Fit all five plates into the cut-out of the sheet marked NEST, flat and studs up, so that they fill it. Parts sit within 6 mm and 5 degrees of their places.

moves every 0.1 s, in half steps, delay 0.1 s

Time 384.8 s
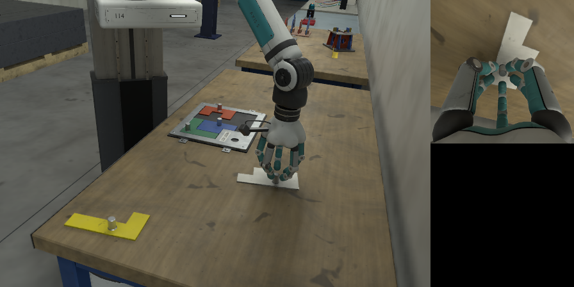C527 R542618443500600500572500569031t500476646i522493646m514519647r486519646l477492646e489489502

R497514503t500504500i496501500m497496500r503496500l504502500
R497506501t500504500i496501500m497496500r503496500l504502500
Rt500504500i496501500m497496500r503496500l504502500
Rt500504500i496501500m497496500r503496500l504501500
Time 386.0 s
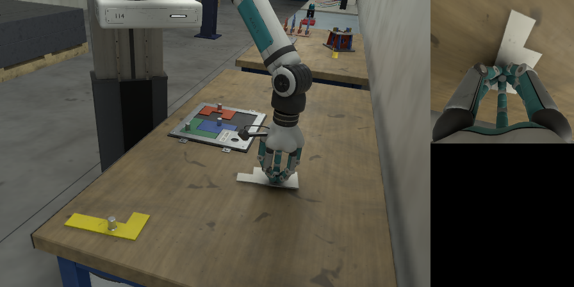C527 R542619443500600500572500569010t500486646i513495646m508511647r492510646l487496646e489491502

R490436524500502500500t500522485i470510476m481473474r519474476l528509477
R483434545l528509478
R476442566502504501500t500524483i468511472m479470470r521472472l531510474
R469462582502506501500t500526481i465512468m477468466r523470468l534511470
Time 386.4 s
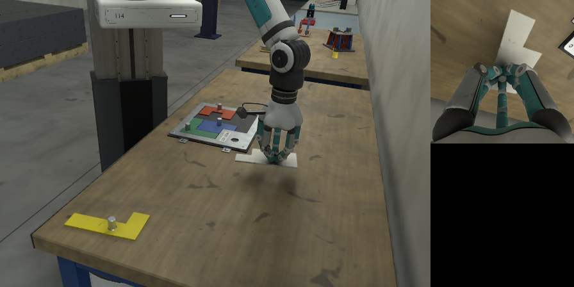C527 R539607450500600500573500569010t500487646i513496646m508511647r492510646l488496645e487478505

R466480592502506501500
R465492596502506501500
R465496596
R465498596502504501500
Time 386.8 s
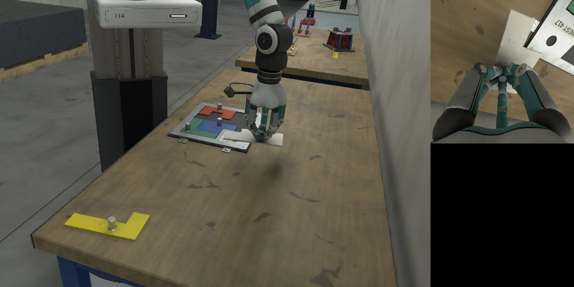C527 R533603470500600500576500565010t500487646i513496646m507511647r493510646l488496645e486462513

R465496596501506503500
R465498596501506503500
R465500596502506501500
R464502598502506501500
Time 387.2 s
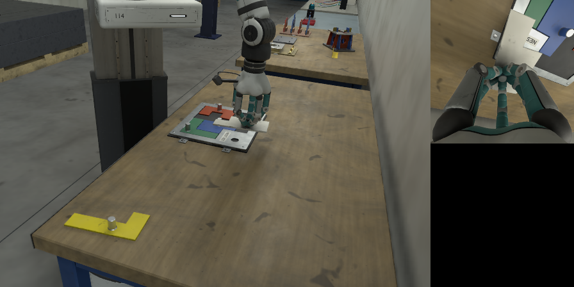C527 R525603493499600501579500561010t500487646i513496646m507511647r493510646l488496645e485452524

R464504598502506501500
R465508596502506501500
R465512594502506501500
R466514592502504501500
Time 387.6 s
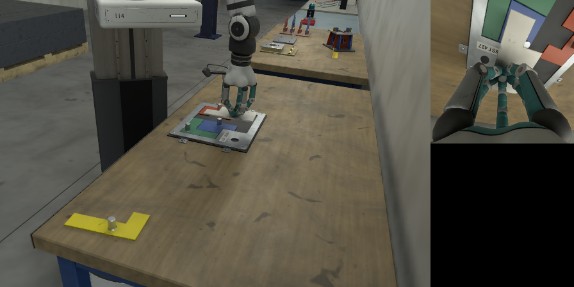C527 R519605511499600501581500558010t500487646i513496646m507511647r493510646l488496645e486448530

R468512586502504501500
R473510571500504500500
R478510554500504500500
R485508533
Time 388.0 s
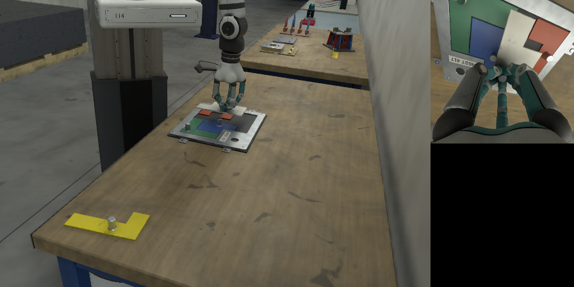C527 R513608528499600501583500556010t500487646i513496646m507511647r493510646l488496645e489447538

R493504516
Rm478467466l533511471
hold
hold
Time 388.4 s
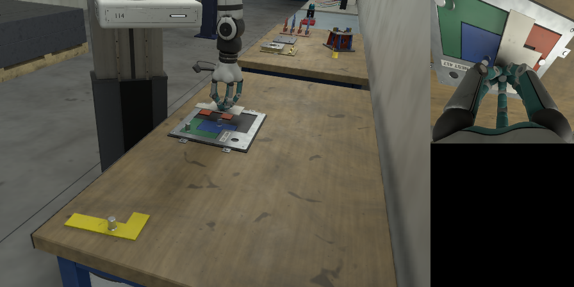C527 R512609531499600502583500555010t500487646i513496646m508511647r493510646l488496645e491447540

hold
hold
R498498499
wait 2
R497498501
hold
R497500501
R497506501503500499500
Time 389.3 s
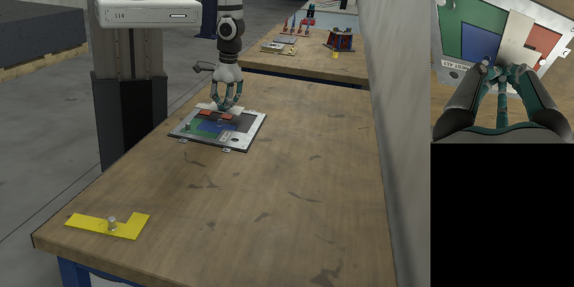C527 R512609531499600502583500555010t500487646i513496646m508511647r493510646l488496645e491447540

R497514501
R497522501503502497500i465513467
R499526502
R497526501
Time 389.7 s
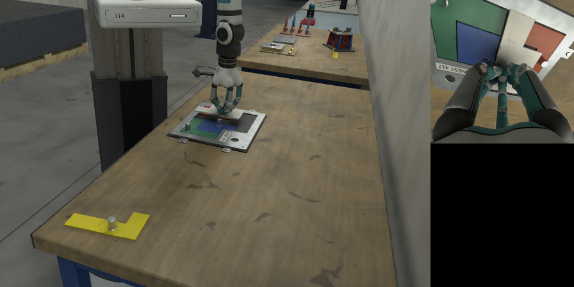C527 R512613531500600504584498554010t500487646i513496646m508511647r493510646l488496645e493450538

R497522501
R497516501
R497510501
R497508503498500499500
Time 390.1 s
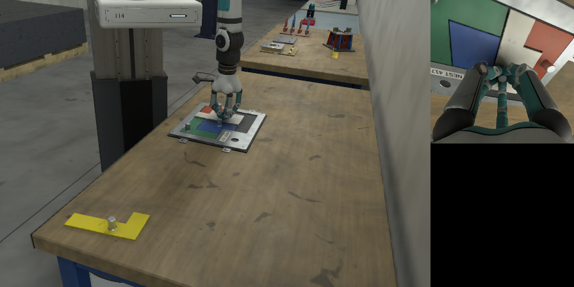C527 R512618531500600504584498554010t500487646i513496646m508511647r493510646l488496645e496455536

R497508501t500520487i472511478m482473476r519476478l526509480
R497506501t500507496i489504494m493490493r507491494l510503494
Rt500499500i500500501m500500501r500500501l499500500
R497504501i501500500m500501500r500501500
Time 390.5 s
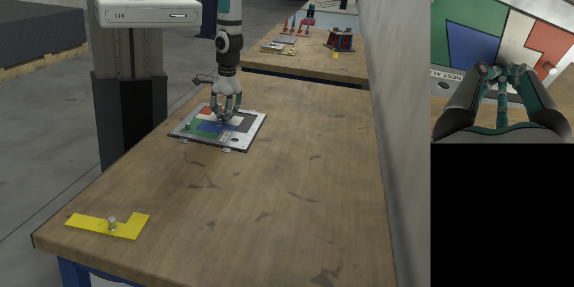C527 R512619532500600503584498554011t500486646i513496646m508511647r492511646l487496646e497456536

Rr500500499
R497502501t500500499i500500499m500500499r500500499l500500499
R497498501t500497499i502499499m502502499r499502499l498499499
Rt500493500i506498499m505506499r495506499l493498500
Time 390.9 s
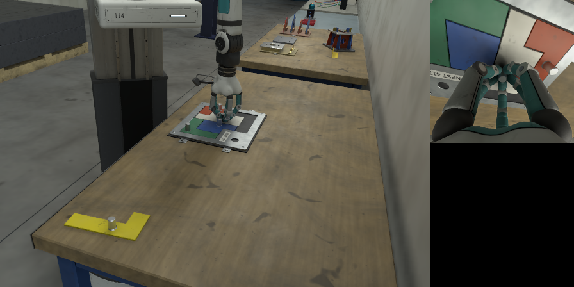C527 R512620532500600503584498554016t500484646i516495647m509513647r491513647l485495646e497456536

Rt500490500i509497499m507508498r493509499l490497500
R496498501t500494501i507498500m505506500r495506500l493498501
Ri504499501m502503501r498503501
Ri501500501
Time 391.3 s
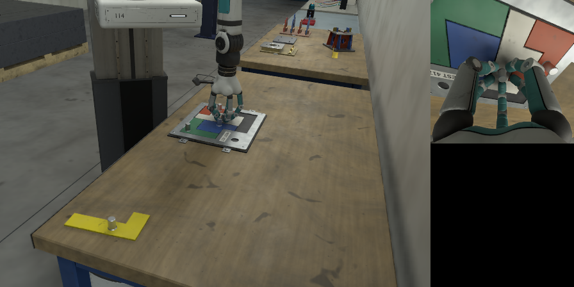C527 R512620532500600503584498554032t500476646i523492646m515519646r486519646l477493646e497456536

Rl500500501
hold
hold
R495500503
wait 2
R497498501
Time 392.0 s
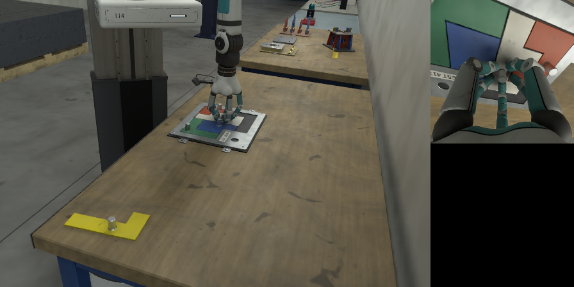C527 R512620532500600503584498554032t500476647i523493647m514520647r486519646l477493647e497456536

R497492501
R497480501
R496464501
R496450499
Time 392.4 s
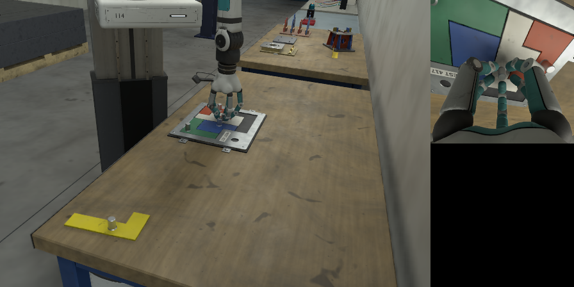C527 R512617532500600503584498554032t500476647i523493647m514520647r486519646l477493647e496455537

R493442489500502500500
R485444476499506502500
R476458457499512502500
R467476434500518500500
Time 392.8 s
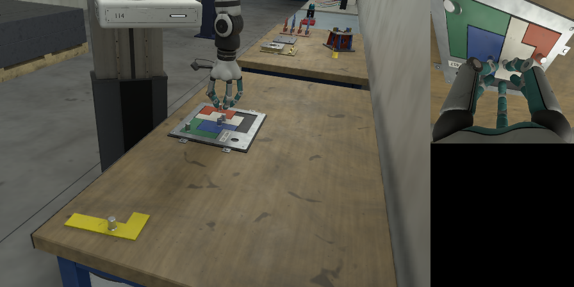C527 R510605528500600503586499552032t500476647i523493647m514520647r486519646l477493647e488445538

R460490417500522500500
R456496408499524502500
R453498405499526502500
R451500404498526499500
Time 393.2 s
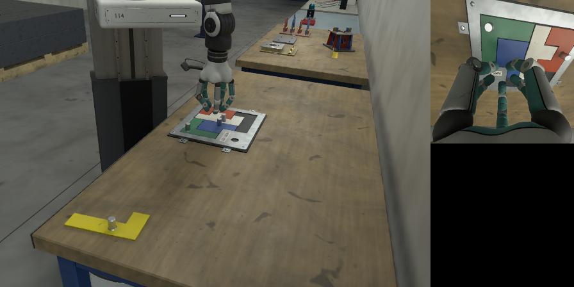C527 R501603510500600503593499537032t500476647i523493647m514520647r486519646l477493647e479443529

R451500404498526499500
R451498404497526501500
R453498405499526502500
R453498405497526501500
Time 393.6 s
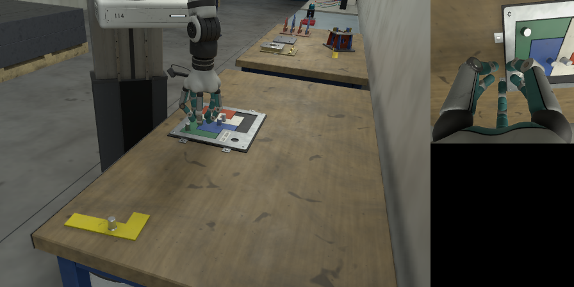C527 R490603486501600503599499515032t500476647i523493647m514520647r486519646l477493647e468446514

R452498402497526501500
R451500404497526501500
R453500405497526501500
R453498405499526502500
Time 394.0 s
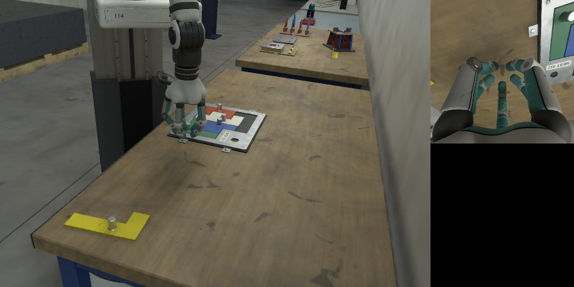C527 R481604467500600502600500498032t500476647i523493647m514520647r486519646l477493647e462449507

R454496403500526500500
R451498404498526499500
R451500404497526501500
R453500405497526501500
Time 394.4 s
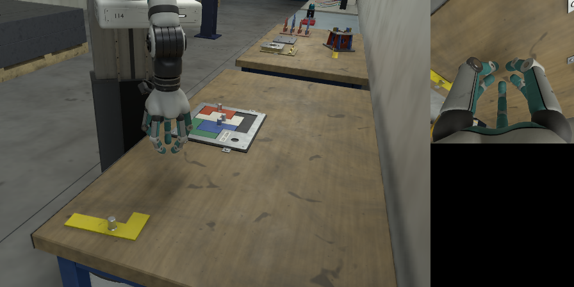C527 R470604443500600502597500476032t500476647i523493647m514520647r486519646l477493647e452456497

R453502405497526501500
R453506405498526499500
R453510405498524499500
R453514405498524499500
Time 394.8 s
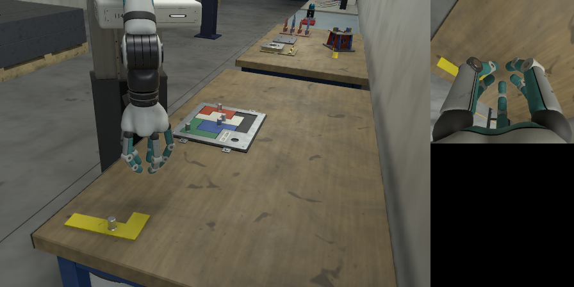C527 R461605425501600501591500460032t500476647i523493647m514520647r486519646l477493647e448464491

R453516405497526501500
R456516410497526501500
R462514422498522499500
R469514439498516499500
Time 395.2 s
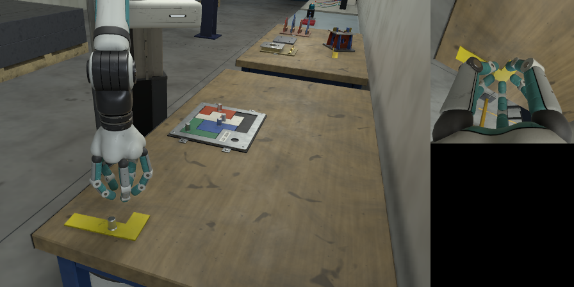C527 R451609405500600501582500443032t500476647i523493647m514520647r486519646l477493647e442479483

R478512459498510499500
R488508477497506501500
hold
R500498500
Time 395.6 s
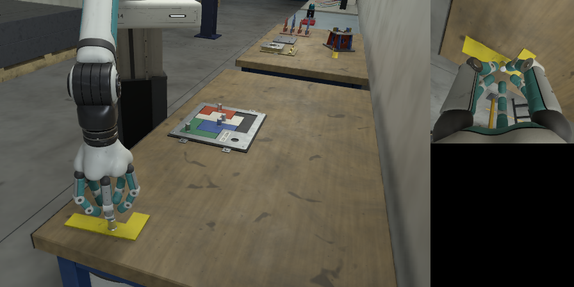C527 R447611396500600500578500437032t500476647i523493647m514520647r486519646l477493647e439490480

R499498502500500500500
hold
hold
R499508502
